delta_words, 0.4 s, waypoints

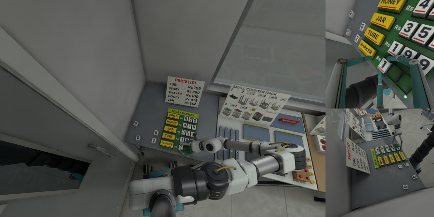R 124 1116 241, -62 77 15, 75 64 -18, 51, tips 0 -34 200, 26 16 199, -26 16 199. Base. Camera 1154, 0 89 46, 100 1 0

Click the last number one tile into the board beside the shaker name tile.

R left 3 up 13 near 1 tipnear 2 tipright 5 open 5t500500500i503502500m496501501 B500500500
